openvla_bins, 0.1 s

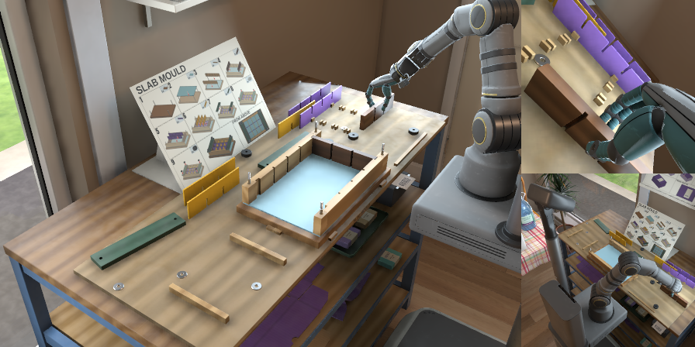R 362 -210 1777, 1 83 56, -81 -32 49, 26, tips 13 20 105, 17 59 106, 3 59 106. Base. Camera 879, -1 -83 -56

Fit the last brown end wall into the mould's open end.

128 128 128 128 128 128 84 128 128 128 128 128 128 128 128 128 128 128 128
